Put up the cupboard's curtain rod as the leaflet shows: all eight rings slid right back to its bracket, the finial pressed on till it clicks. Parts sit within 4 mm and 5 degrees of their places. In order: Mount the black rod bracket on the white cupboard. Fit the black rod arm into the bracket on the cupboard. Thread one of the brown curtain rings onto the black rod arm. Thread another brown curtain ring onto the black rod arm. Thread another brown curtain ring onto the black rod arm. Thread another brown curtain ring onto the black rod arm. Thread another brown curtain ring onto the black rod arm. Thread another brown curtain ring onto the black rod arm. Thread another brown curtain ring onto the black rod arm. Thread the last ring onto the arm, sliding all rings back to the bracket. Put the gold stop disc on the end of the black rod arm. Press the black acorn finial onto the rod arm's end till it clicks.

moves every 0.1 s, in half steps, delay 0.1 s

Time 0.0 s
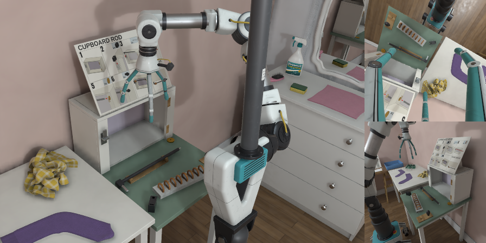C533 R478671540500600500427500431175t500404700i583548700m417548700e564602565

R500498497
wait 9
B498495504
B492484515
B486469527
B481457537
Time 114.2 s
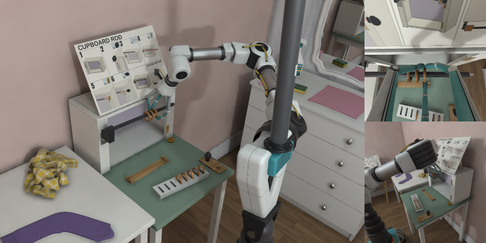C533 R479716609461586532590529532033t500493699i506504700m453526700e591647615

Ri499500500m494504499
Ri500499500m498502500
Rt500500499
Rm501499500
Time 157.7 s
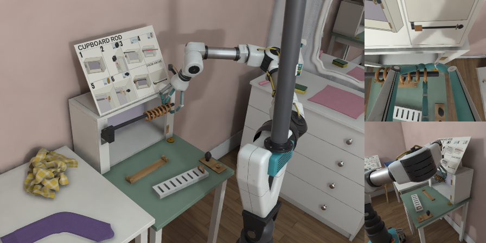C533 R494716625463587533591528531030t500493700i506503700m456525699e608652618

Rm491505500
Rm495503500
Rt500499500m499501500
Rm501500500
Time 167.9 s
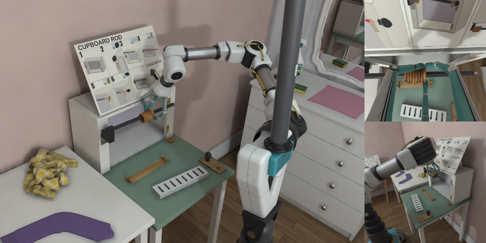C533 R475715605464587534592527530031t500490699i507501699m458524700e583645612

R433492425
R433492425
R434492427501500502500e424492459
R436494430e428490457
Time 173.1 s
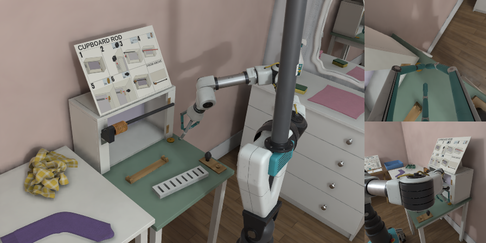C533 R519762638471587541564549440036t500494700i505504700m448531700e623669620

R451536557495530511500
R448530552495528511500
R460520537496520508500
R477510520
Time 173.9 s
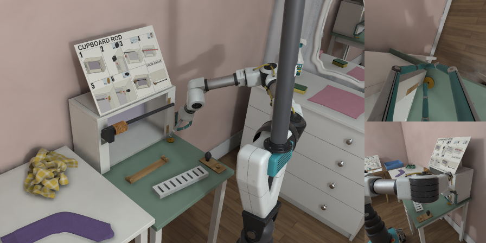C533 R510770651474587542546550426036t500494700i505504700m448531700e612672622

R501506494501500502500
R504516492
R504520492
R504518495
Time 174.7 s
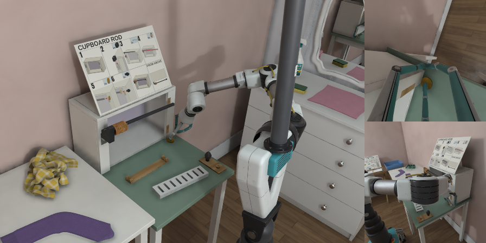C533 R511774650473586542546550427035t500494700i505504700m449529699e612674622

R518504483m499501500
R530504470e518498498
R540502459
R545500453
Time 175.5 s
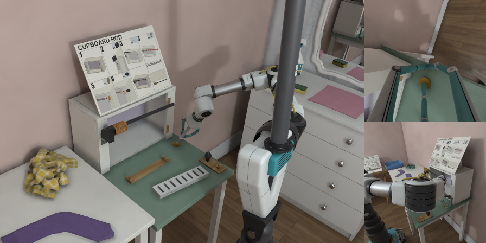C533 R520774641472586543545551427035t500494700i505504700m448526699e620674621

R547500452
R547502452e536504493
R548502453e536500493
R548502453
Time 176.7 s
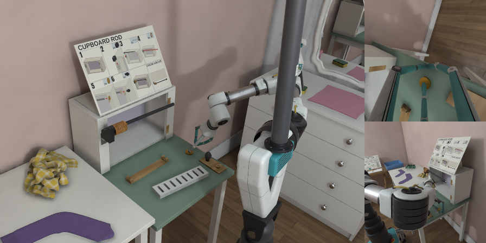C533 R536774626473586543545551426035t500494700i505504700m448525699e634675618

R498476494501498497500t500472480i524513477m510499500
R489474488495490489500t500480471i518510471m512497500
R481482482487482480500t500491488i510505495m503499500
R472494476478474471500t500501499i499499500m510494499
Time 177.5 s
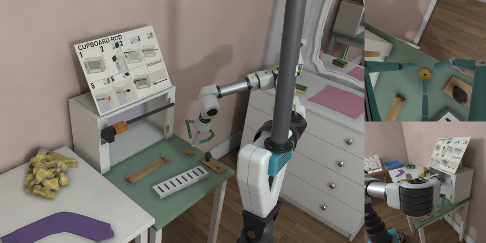C533 R531773621484595525566529431055t500469671i526515671m465520695e625672620

R470510477470466474500t500506498i494496497m507496503
R476514482470466477500t500500499i501500500m500500492
R482518488469468480500t500499500i501500500m501500496
R490516492478476486500t500497501i504502501m496502488
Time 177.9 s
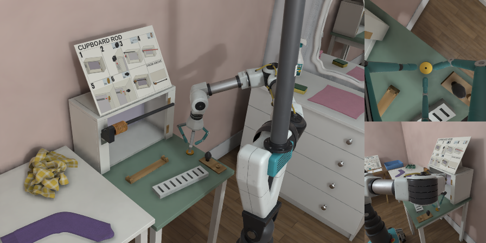C533 R528775616495600508581509441046t500471669i525514670m474515681e615671622

Rm500500491
R498502497t500499500
hold
hold
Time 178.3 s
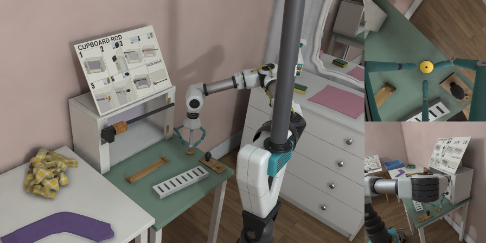C533 R527777615500600500585500448050t500469670i527515670m473516671e610673622

hold
R502512496
R505528497500502500500
R507538496
R505540497
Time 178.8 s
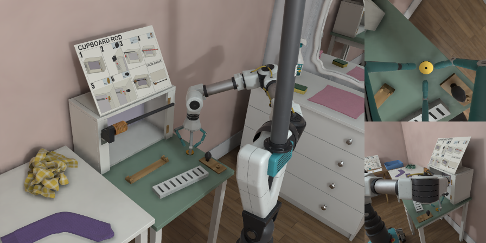C533 R527780615500600500585500448050t500469670i527515670m473516671e610674622

R504534495
R502526496500500500500
R501514497
hold
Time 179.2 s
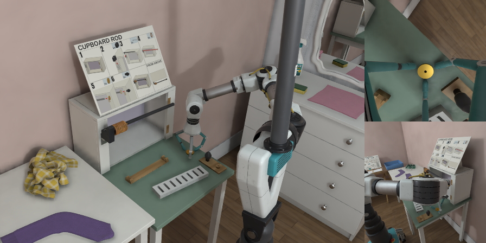C533 R528785615500600500585500447050t500469670i527515670m473516671e609676622

hold
Rt500503498i498499497m502499497
Rt500505498i496498497m504498497
Ri496498498
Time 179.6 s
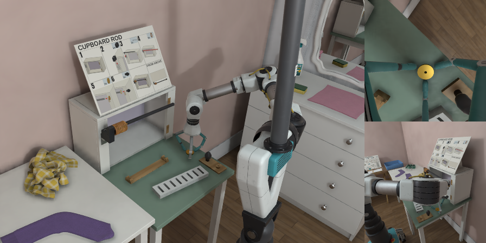C533 R528786615500600500585500447046t500471669i526515668m475515668e609677622

Rt500504500i496498500m504497500
Rt500505500i496498500m504497500
Rt500505500i496497500m504497500
Rt500502498i497498498m502499498
Rt500506496i493496496m507496496
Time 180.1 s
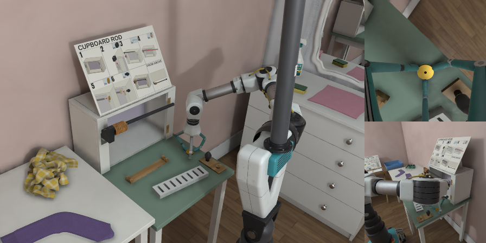C533 R528786615500600500585500447036t500476669i522513668m479512668e609677622

Rt500509494i489494494m511494494
Rt500505498i493496497m507496497
Ri494497497
Rt500503499i493496497
R501498497t500504499i492496497m508496497
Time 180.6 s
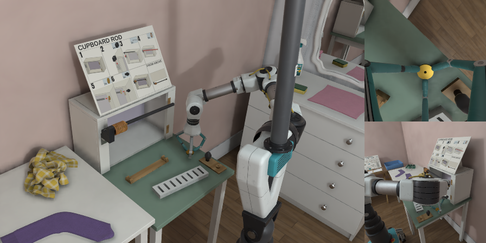C533 R528786615500600500585500447033t500479665i521512667m479512667e609677622

R501496497t500505498i491495496m508495496
R501492497
R501480497t500506497i490495495m510495495
R501464497
R501450502498498504500t500507497i489494495m511494495e518482498
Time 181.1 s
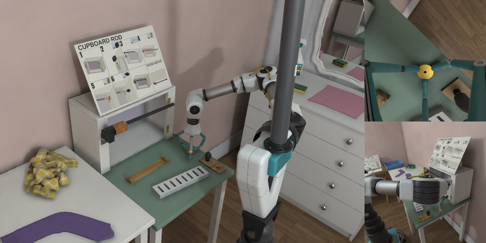C533 R528785615500600500585500447033t500479666i521511667m479511667e609677622

R499442506494496506500
R497434514487490513500
R499430520480484523500
R497426528475480531500
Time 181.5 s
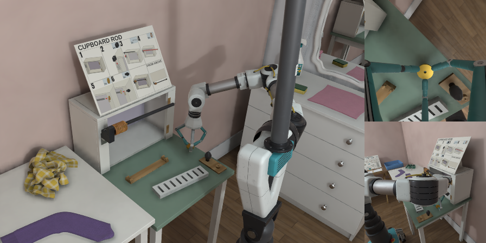C533 R527776616496600496587502450033t500479666i521511667m480511667e613674622

R498422533476478536500
R495422535475476538500
R493420533475476538500
R493422533476478540500
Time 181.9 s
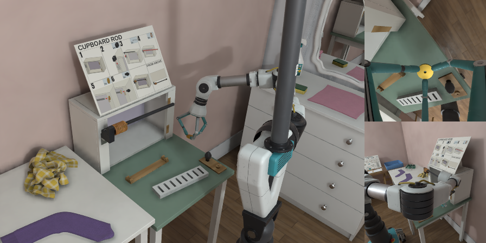C533 R526764620479596481591512460033t500479666i521511667m480511667e626675620

R495422532479478541500
R495422532479478541500
R496422529480480542500
R494422531481480544500
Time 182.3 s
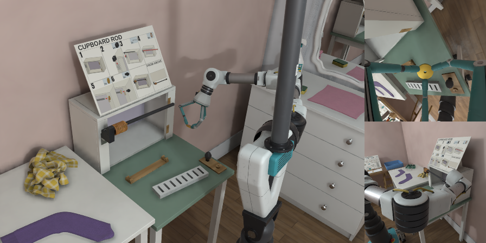C533 R524751625463586466591527469033t500479666i521511667m480511667e634678619

R495422528481482544500
R493424526481482544500
R491428523482482546500
R489438519484484547500e497514502
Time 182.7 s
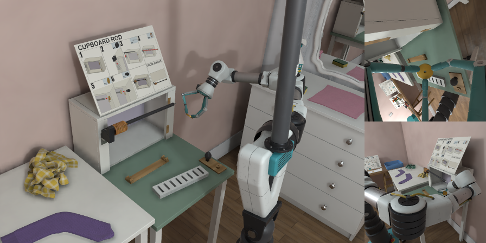C533 R522739629448572453586545474033t500479666i521511667m480511667e637680618

R484448516484486547500
R479456512485488549500
R476464507486488548500
R472472502486490548500
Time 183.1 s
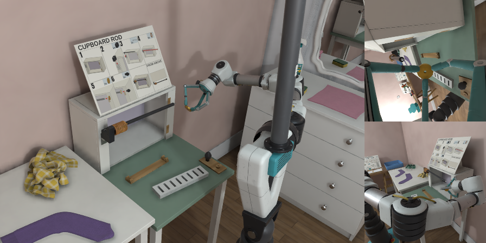C533 R518730631437552443574563476033t500479666i521511667m480511667e636682618

R470476498486490548500
R467482498487492549500
R465484495487494549500
R464488493487496549500
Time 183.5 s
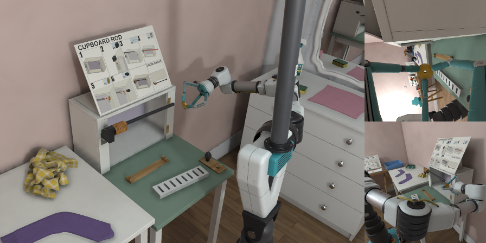C533 R513725631430530436557579475033t500479666i521511667m480511667e633687618

R464488493487496549500
R463490491487498549500
R464490493489500548500
R474492493492500534500
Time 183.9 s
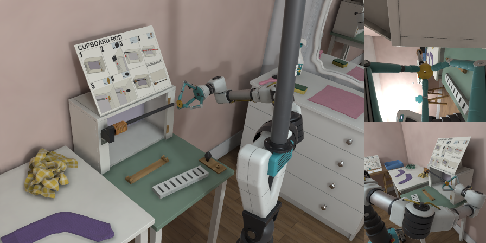C533 R507722630426506433535589470033t500479666i521511667m480511667e627694619

R487494495495500521500
hold
hold
Rt500508496i489495495m509493495
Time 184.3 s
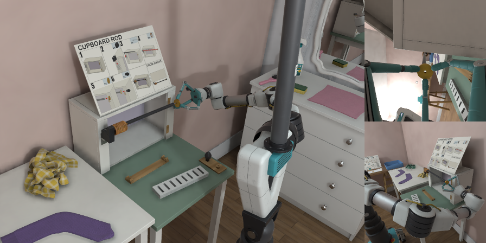C533 R504720630426495433524591467033t500479666i521511667m480511667e624699619

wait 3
R499496496
hold
hold
R497492492501504502500
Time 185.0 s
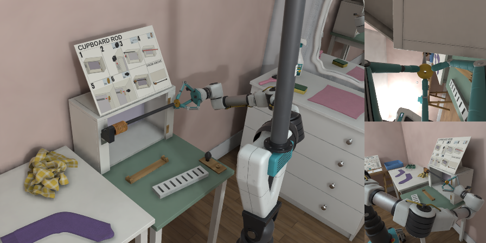C533 R504720629426495433524591467033t500479666i520511667m480511667e624699619

R495490489501506502500
hold
hold
hold
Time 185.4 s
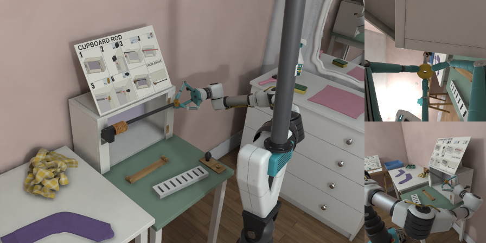C533 R504719629425495434522592467033t500479666i520511667m480511667e625699618

hold
R499496496
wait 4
R498498497
R496498493
R492498491
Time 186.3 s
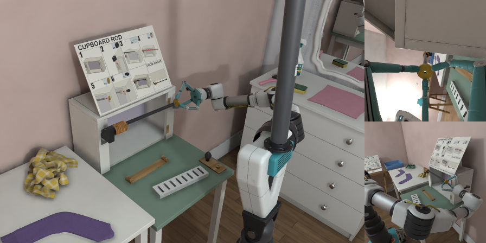C533 R503719629424495435522592467033t500479666i520511667m480511667e626699618

R491498487
R489496483
R488496482
R487496485
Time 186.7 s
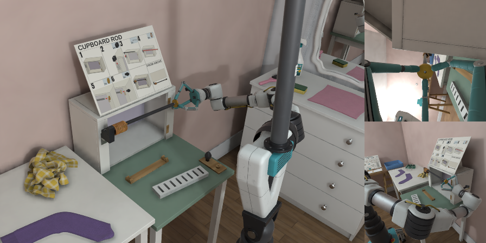C533 R502720627424495435522592467033t500479666i520511667m480511667e625699618

R491496487
hold
hold
hold
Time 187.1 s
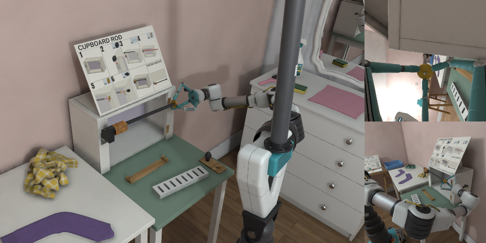C533 R501719626424495435522592467033t500479666i520511667m480511666e625699618

hold
Rt500504498i494497498m505496498
Rt500500501i499500500m501500500
Rt500499500i501500500m499500500
Rt500498500i502501500m498501500
Rt500497500i502502500
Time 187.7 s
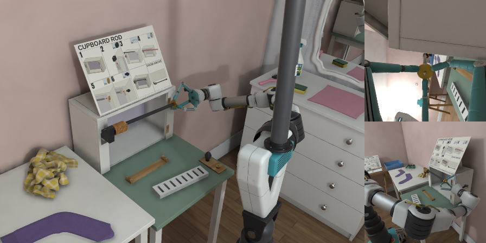C533 R501719626424495435522592467033t500479666i521511667m479511666e625699618

Rt500496500i503502500m497502500
hold
Rt500498500
R508498504t500498501m499501501e493496500
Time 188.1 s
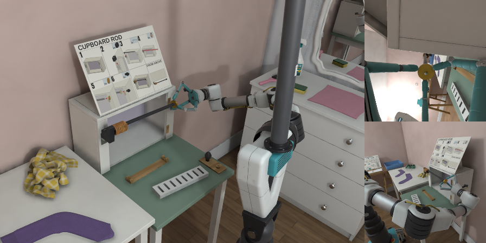C533 R500719625425495435522592467041t500474666i524514667m476513666e625699618

R523500516
R541500521503500498500
R559502516507500493500t500499501
R576502502513500487500i500500501
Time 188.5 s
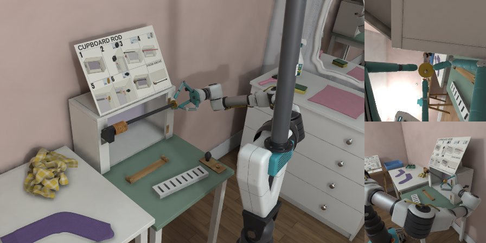C533 R503719627424495435522592467043t500473667i524514667m475514667e626698618

R591502485519500478500
R604504471524500472500
R610504462528500467500
R593504466524500472500
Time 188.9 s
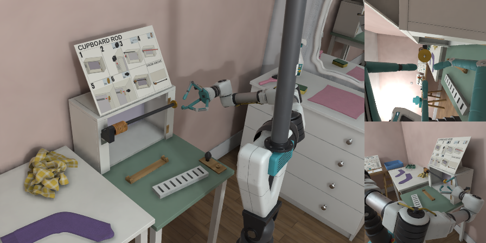C533 R516721627424508435531592475044t500472668i525514668m475514667e638692616

R561502476517500482500
hold
hold
R502496496
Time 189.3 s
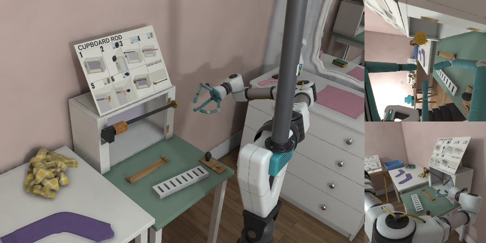C533 R527723623426524437542589484044t500472668i524514668m475514667e650686612

hold
hold
hold
Ri500501500
Rt500491510i507504509m494504510
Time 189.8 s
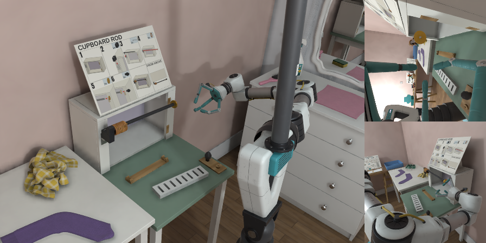C533 R528723623426524437542589485044t500472668i524514668m475514667e650686612

Rt500470525i524514525m476514525
Rt500448529i544525529m456526529
Rt500452518i547527518m453527518
hold
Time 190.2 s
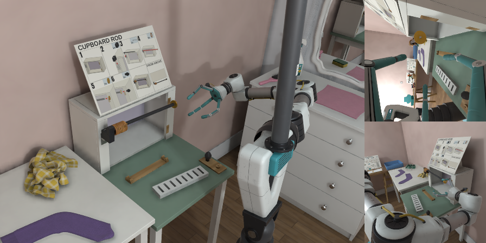C533 R528723623426524437542589485135t500425698i563536698m437537698e650686612

Rt500486500i512507500m488507500
hold
hold
R510506483514498493500t500503500i497498500m503498500
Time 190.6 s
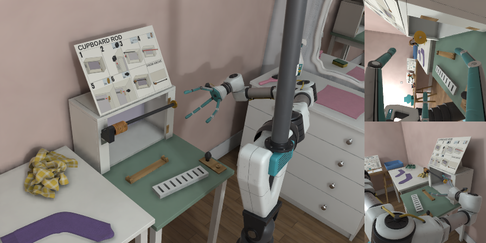C533 R528723623426524437542589485175t500404700i584548699m416548699e650686612

R520516472529494485500t500509500i492495500m508495500
R528522462543492481500t500512500i489494500m511494500
R530526458546490479500t500511500i490494500m511494500
R529528457548490478500t500511500i490494500m511494500
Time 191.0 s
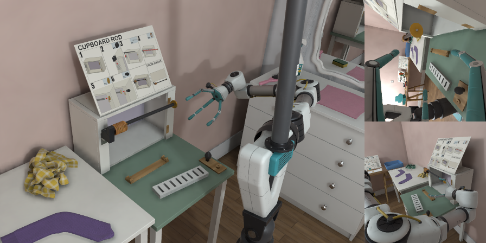C533 R531727620430538440549587499156t500415700i573542700m427542699e653684611

R530530455546488476500t500511500i490494500m510494500
R528528455548488475500t500511500i490494500m510494500
R529528454547486473500t500511500i490494500m511494500
R528528455545484474500t500511500i490494500m511494500
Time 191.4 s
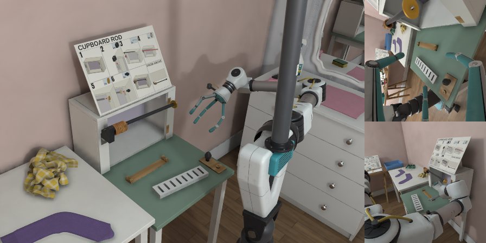C533 R536734613440561448559578523126t500430700i560534700m441534699e658681608

R528530455544484473500t500511500i490494500m511494500
R528530455541482472500t500511500i489494500m511494500
R528530455543482471500t500511500i489494500m510494500
R526532456540480470500t500511500i489494500m510494500
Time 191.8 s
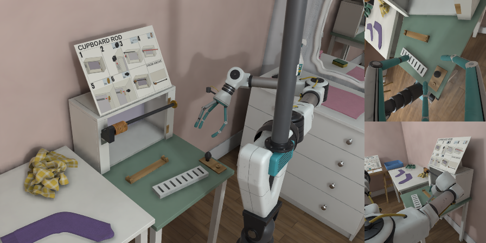C533 R541740607454580461566560546094t500445700i546526700m455526699e659680607

R523532458540480470500t500512500i489494500m510494500
R519534461539478469500t500512500i490494500m510494500
R517536464539478469500t500512500i490494500m510494500
R510536472538478467500t500504499i496498499m504498499e436498534
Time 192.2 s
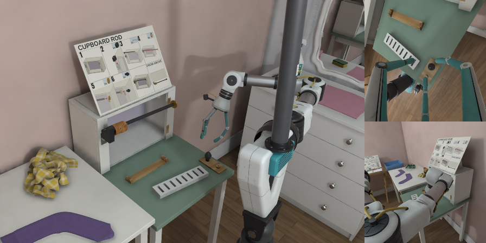C533 R546747602472593476567537564063t500461700i532519700m468519699e656680609

R504538478537478465500t500515497i482490496m518490496e424502537
R499540484536478464500t500504500i497499500m502499500e411500540
R497540488533478466500t500509499i489494498m510494498
R497530492525484476500t500496501i506504502m493503502
